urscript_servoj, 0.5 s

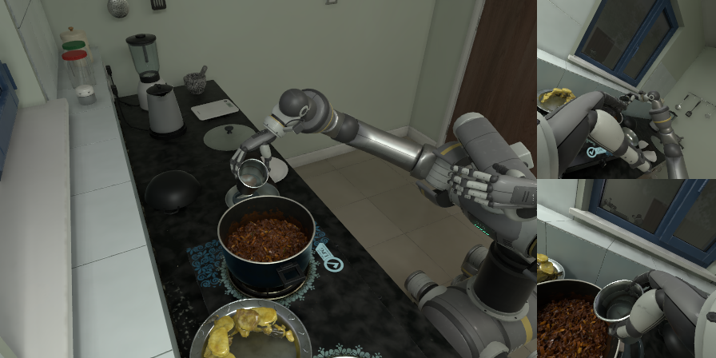R joints 147 49 -72 76 77 -79 45, 815 -282 337, 22 26 -94, 96 -22 16, 58, tips 13 7 105, 18 78 106, 3 77 105, -11 73 102, -23 75 91. L joints 122 43 -15 134 -88 71 -65, 472 49 451, -14 -97 -19, -98 17 -10, 81, tips 13 10 103, 18 -89 104, 3 -89 105, -11 -90 102, -24 -88 86. Torso joints 100. Camera 1073 434 877, -31 -74 -59, -91 41 -3
servoj([2.5695, 0.8499, -1.2602, 1.3337, 1.3407, -1.3778, 0.7813]) # right
rq_move(70) # right
set_thumb([0.013, 0.007, 0.105]) # right
set_index([0.018, 0.078, 0.106]) # right
set_middle([0.003, 0.077, 0.105]) # right
set_ring([-0.011, 0.073, 0.102]) # right
set_little([-0.023, 0.075, 0.091]) # right
servoj([2.1333, 0.7487, -0.2671, 2.3392, -1.5384, 1.2477, -1.1282]) # left
rq_move(0) # left
set_thumb([0.013, 0.010, 0.103]) # left
set_index([0.018, -0.089, 0.104]) # left
set_middle([0.003, -0.089, 0.105]) # left
set_ring([-0.011, -0.090, 0.102]) # left
set_little([-0.024, -0.088, 0.086]) # left
set_torso([0.100])

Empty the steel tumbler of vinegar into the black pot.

servoj([2.6156, 0.7767, -1.3508, 1.3708, 1.1650, -1.4562, 0.6374]) # right
rq_move(117) # right
set_thumb([0.013, 0.035, 0.100]) # right
set_index([0.018, 0.068, 0.107]) # right
set_middle([0.004, 0.065, 0.104]) # right
set_ring([-0.011, 0.070, 0.102]) # right
